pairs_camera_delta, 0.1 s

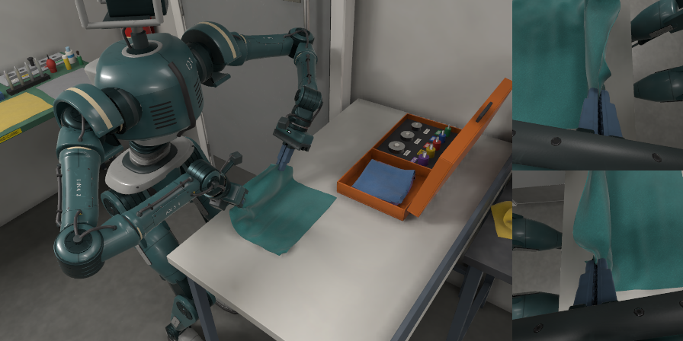R -49 84 1174, 34 34 88, 87 24 -43, 3. L 72 -13 1278, -35 89 28, -62 -45 65, 3. Base. Camera 879, -9 -78 -62

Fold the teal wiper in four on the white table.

R: position x=+8 y=+2 z=-7 rotation rx=+0.7 ry=+6.0 rz=+5.6 grip=+3 | L: position x=+8 y=+3 z=-7 rotation rx=-0.1 ry=-6.2 rz=-5.1 grip=+3 | base forward=+0 left=+0 turn_left=+0.0
